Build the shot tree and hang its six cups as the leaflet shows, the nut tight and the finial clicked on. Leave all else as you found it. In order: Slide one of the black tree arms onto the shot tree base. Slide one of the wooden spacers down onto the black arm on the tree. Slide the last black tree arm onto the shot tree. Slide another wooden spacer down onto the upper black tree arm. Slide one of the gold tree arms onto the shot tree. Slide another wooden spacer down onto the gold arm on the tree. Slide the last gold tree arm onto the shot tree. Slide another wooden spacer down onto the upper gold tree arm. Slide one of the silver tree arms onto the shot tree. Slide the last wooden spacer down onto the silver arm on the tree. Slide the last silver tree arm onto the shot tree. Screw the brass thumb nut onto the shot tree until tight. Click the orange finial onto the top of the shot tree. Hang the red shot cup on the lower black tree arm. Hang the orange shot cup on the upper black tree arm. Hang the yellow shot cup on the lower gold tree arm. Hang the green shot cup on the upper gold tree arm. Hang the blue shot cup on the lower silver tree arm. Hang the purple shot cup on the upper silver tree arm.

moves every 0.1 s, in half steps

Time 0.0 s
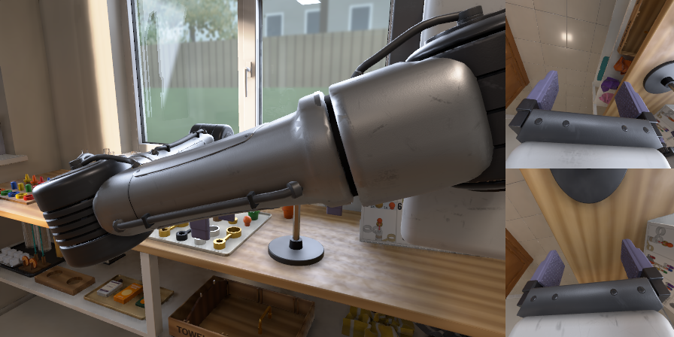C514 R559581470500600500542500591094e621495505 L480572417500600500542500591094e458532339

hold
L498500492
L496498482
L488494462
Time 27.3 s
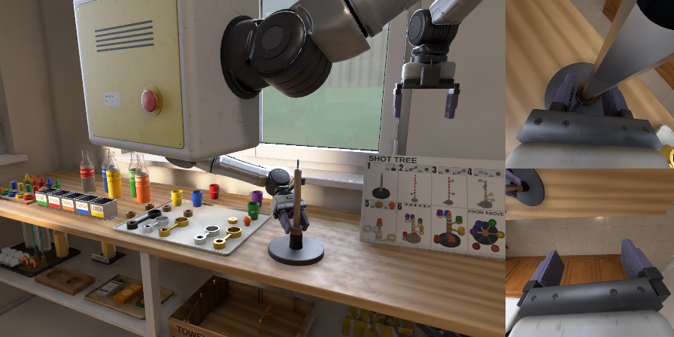C514 R594516439500600500596500472094e592439363 L534603485528557423406500466047e444549522

L500500500
hold
hold
L496492511
L489484523500500500481
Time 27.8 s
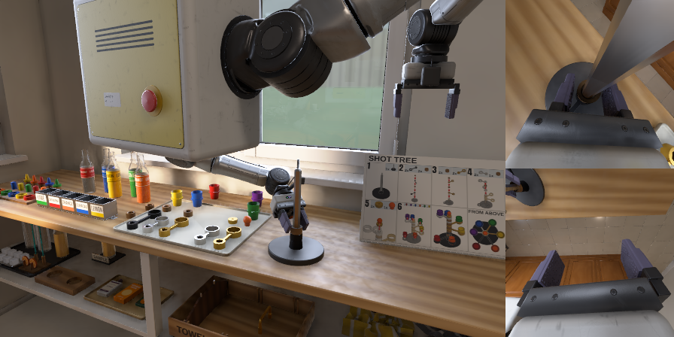C514 R594516439500600500596500472094e592439363 L533602487528557423406500466047e444549522

L470476544503502501500
L445472556505506502500e456470538
L414478561511512504500e435462544
L390488557513518504500e419462540
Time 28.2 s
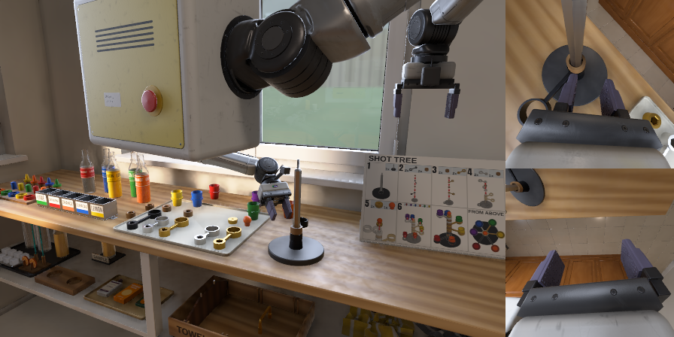C514 R594516439500600500596500472094e592439363 L523597497524561424405500470040e434543530

L377498548516520505500e411464533
L373502545518520504500e409462528
L370502545518522504500e408460521
L372502544518522504500e410460516
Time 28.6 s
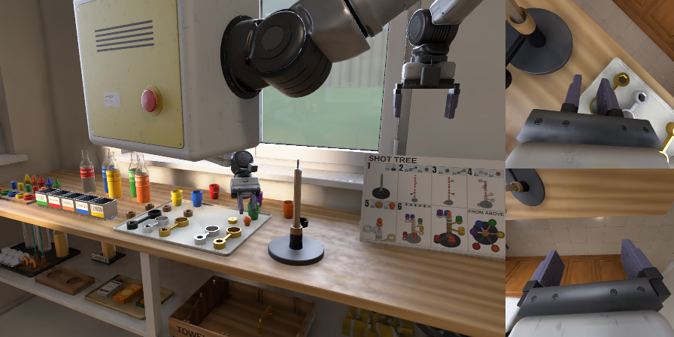C514 R594516439500600500596500472094e592439363 L496597507512571430401500484028e415535536

L372504544519522502500e411460509
L372504544519522502500e410458503
L373502545519522502500e411456497
L375502545519522502500e413458492
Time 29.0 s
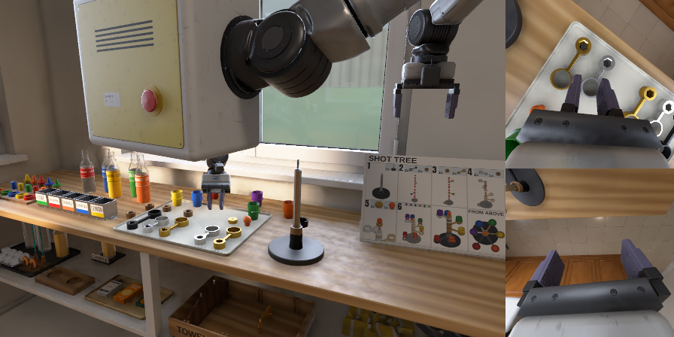C514 R594516439500600500596500472094e592439363 L469598517500580440400500500028e395526537

L375504545518522500500e415456486
L372506544518522500500
L375508545519522497500
L375512545519522497500
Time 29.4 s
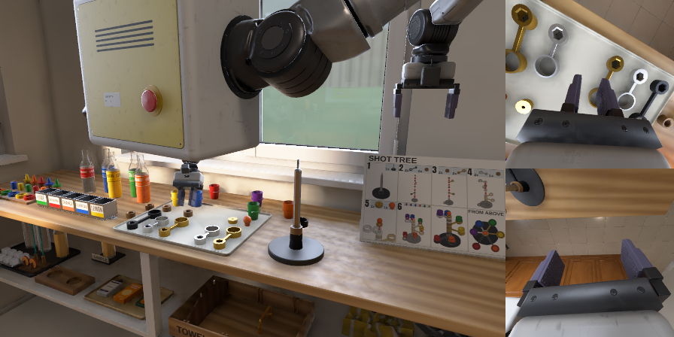C514 R594516439500600500596500472094e592439363 L439599528492588454402500518028e377517533

L375516545519520497500
L377520545518520496500
L379528545518522496500
L383536543518520496500
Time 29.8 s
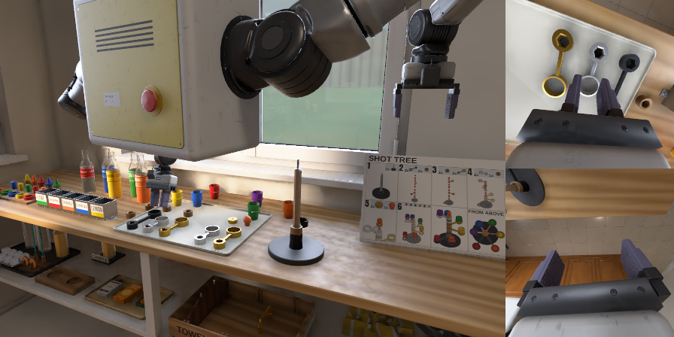C514 R594516439500600500596500472094e592439363 L413604537489594467406500533028e363509526

L400538537515518495500
L417538530513514496500
L447534520510510497500
L473526509
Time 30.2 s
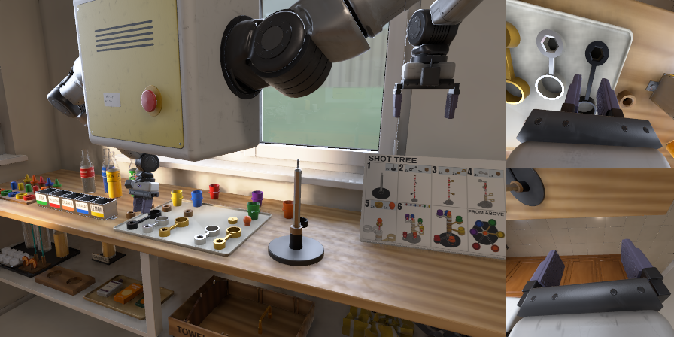C514 R594516439500600500596500472094e592439363 L397612543489596476409500541028e358507522

L493514504502502499500
hold
hold
L500500500
L501502502
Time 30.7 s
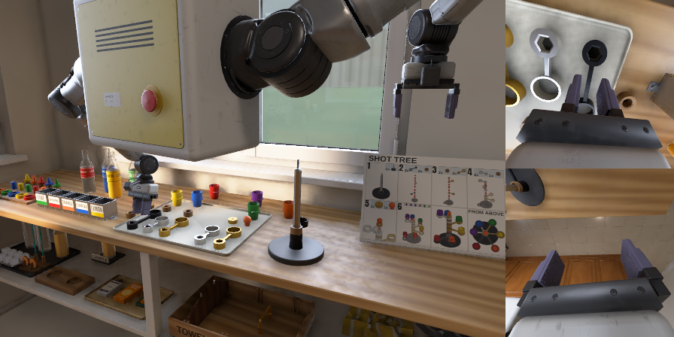C514 R594516439500600500596500472094e592439363 L397613543489597476409500542028e358508522

L501514502
L503526501
L502532499e516516510
L500530500500502500472
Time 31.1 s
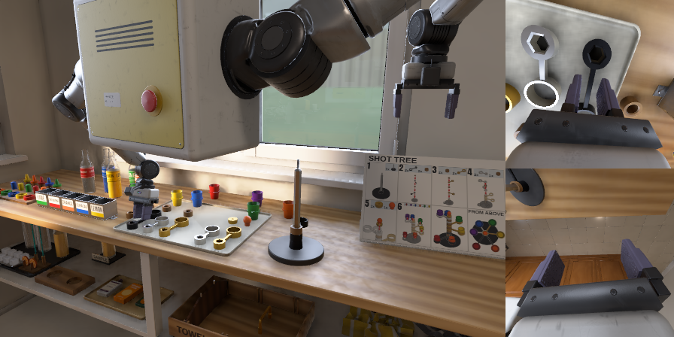C514 R594516439500600500596500472094e592439363 L397618543489596476409500542028e360510523

L499520503
L500510500500500500500
hold
L500500500
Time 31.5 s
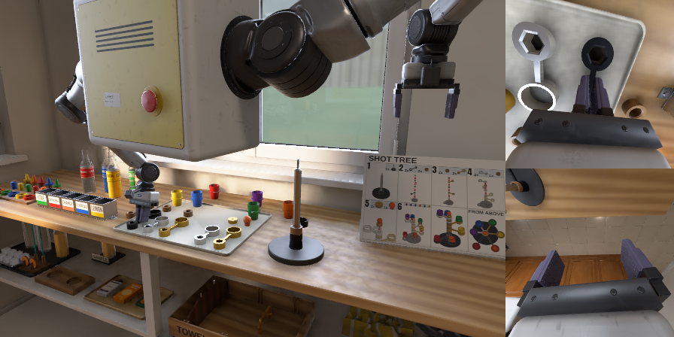C514 R594516439500600500596500472094e592439363 L397620544489597476409500542008e362512524

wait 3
L500500500
hold
hold
L502488499
L504474496500498500500
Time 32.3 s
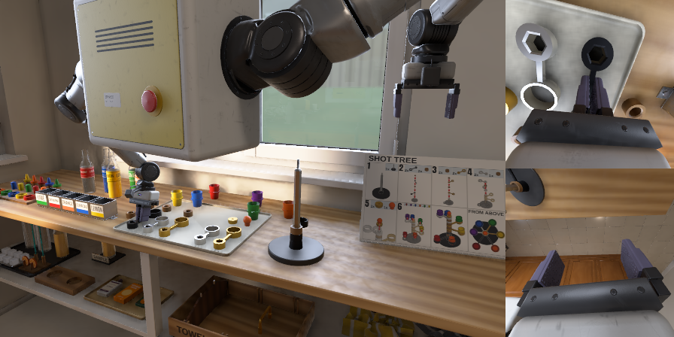C514 R594516439500600500596500472094e592439363 L397620543489596476409500542007e361511524

L521456483500492500500
L542444468500486500500
L564438450500480500500
L581438437500476500500
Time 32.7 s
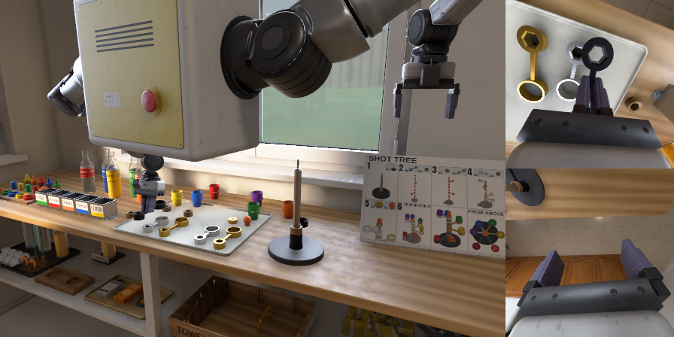C514 R594516439500600500596500472094e592439363 L405609537491597476406500533007e358506522

L590440435500472500500
L596442437500470500500
L598442442499470498500
L602440445499470498500
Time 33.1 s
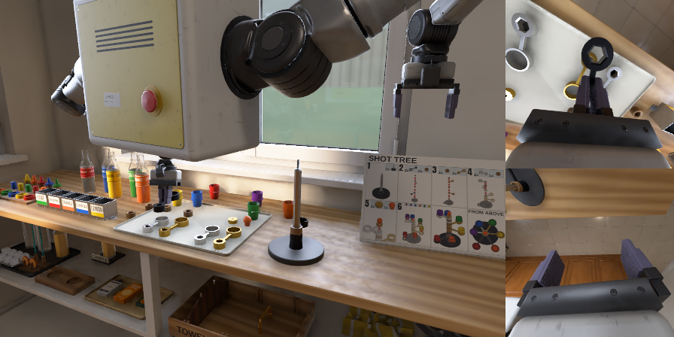C514 R594516439500600500596500472094e592439363 L428594522498597475401500510007e359506524

L603440451500470500500e541518529
L606440454498470501500e554520536
L607440455498470501500e562524539
L606442458500470500500
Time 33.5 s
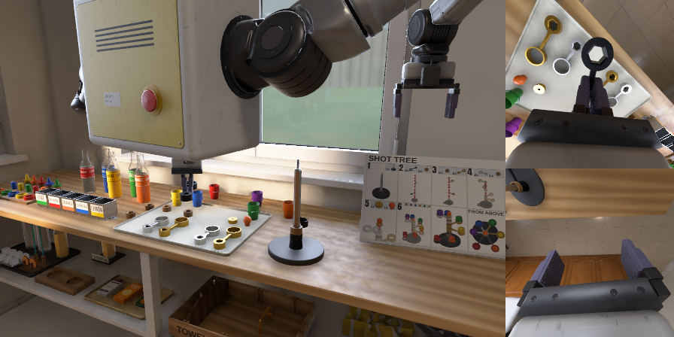C514 R594516439500600500596500472094e592439363 L450582512502597475401499488007e370511530

L607440460500470500500
L606440463499470498500
L607440464499470498500
L611440467500470500500
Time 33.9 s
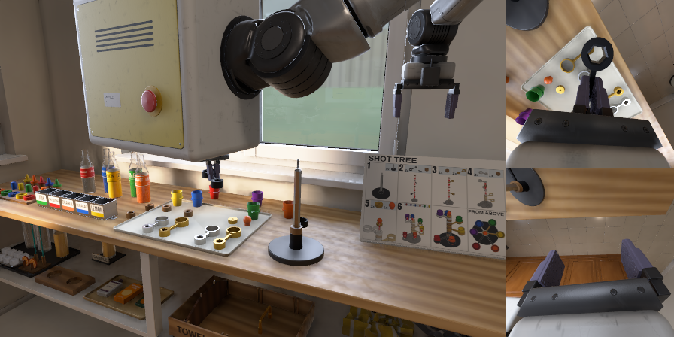C514 R594516439500600500596500472094e592439363 L473569504508597476406500467007e388517538

L612442469500470500500
L612442473500470500500e622506524
L612440478500470500500e623494519
L613440484500472500500e623488513
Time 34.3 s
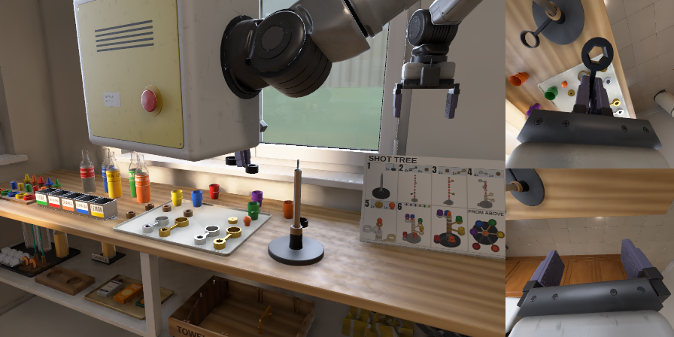C514 R594516439500600500596500472094e592439363 L497556498513597479415500447007e414518543

L615442489500472500500e619484506
L611446494500472500500
L597456497499474498500
L577472497499480498500
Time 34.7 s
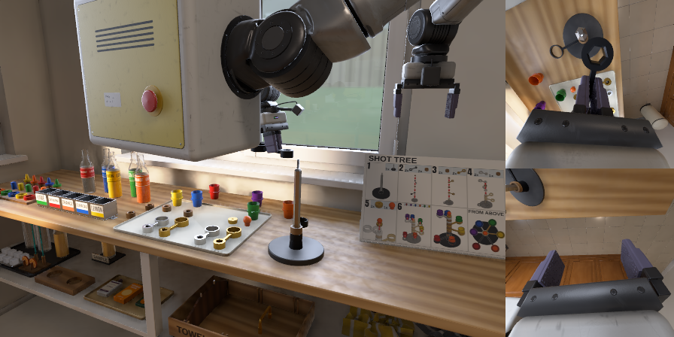C514 R594516439500600500596500472094e592439363 L519546497517597481427499432007e438515543

L551490499500486500500
L527502500
L509506500502498499500
hold
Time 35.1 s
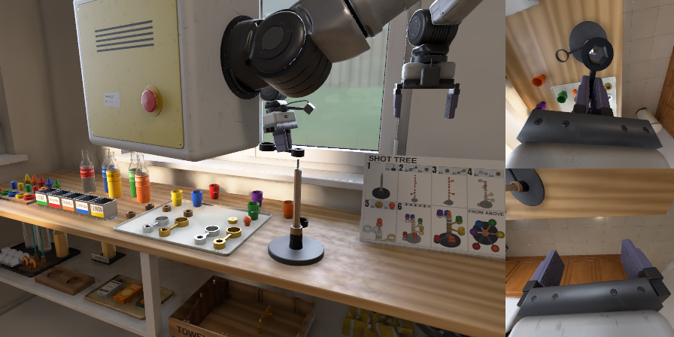C514 R594516439500600500596500472094e592439363 L524546496518597483430500429007e444515541

hold
hold
L500510500
L500522500
L500534500499500498500
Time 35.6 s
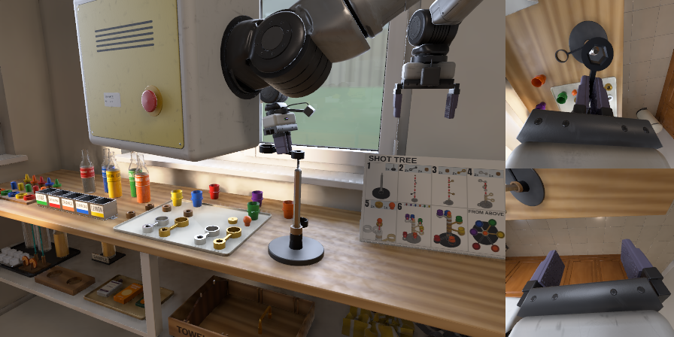C514 R594516439500600500596500472094e592439363 L524547496518597483430500429007e444516541

L500538500
L500538500
L500538500
L500540500
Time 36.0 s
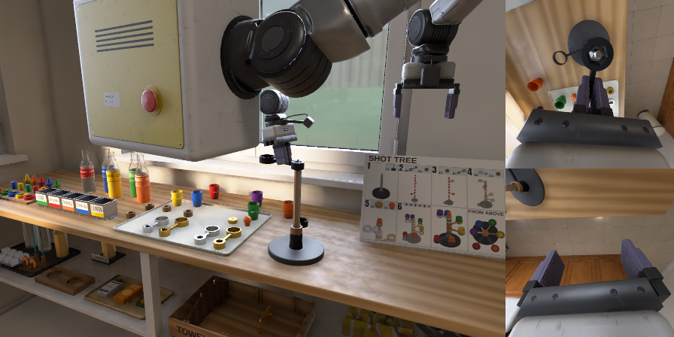C514 R594516439500600500596500472094e592439363 L524557496518597482430500429007e442521540

L500544500
L498558501
L498566501
L498572501
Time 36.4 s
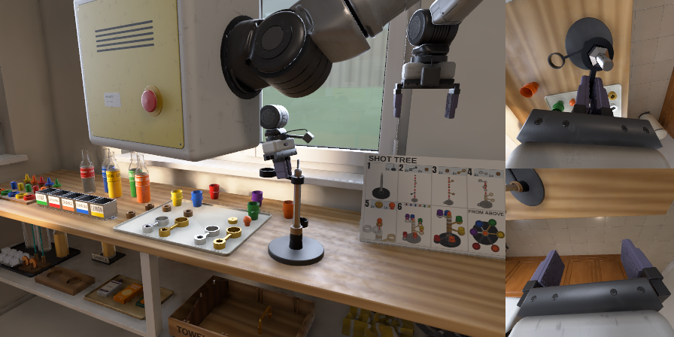C514 R594516439500600500596500472094e592439363 L524568496519597482430500429007e441526538

L498572501
L498572501
L498572501
L498574501
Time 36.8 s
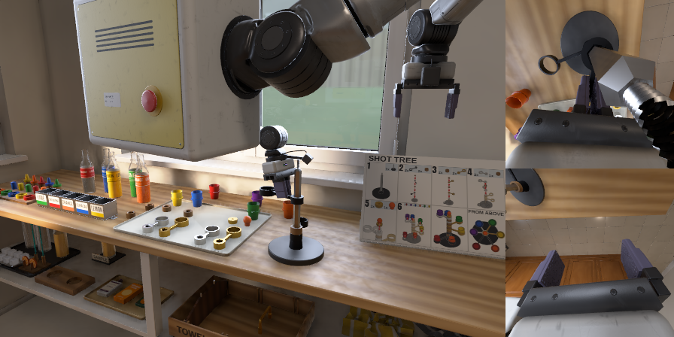C514 R594516439500600500596500472094e592439363 L524581496519597482430500429007e440534534

L500572500
L500562500e503520487
L500550500
L500534500
